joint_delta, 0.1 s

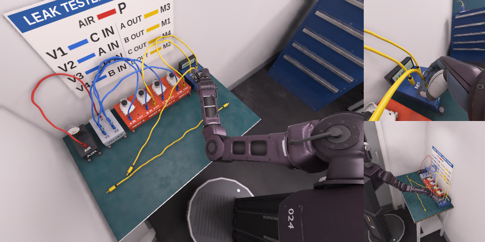R joints 31 2 77 81 -36 -31 72, 375 -618 876, 64 -46 -62, -58 -81 0, 1, tips 15 28 90, 15 46 92, 6 36 62, -8 34 55, -18 33 50. Torso joints 747. Base. Camera 353 -13 1525, 5 -45 -89, -98 -19 4

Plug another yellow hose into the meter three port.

R497501498499506502499499t500504499i500498499m500500498r500500497l500500498 B500500500
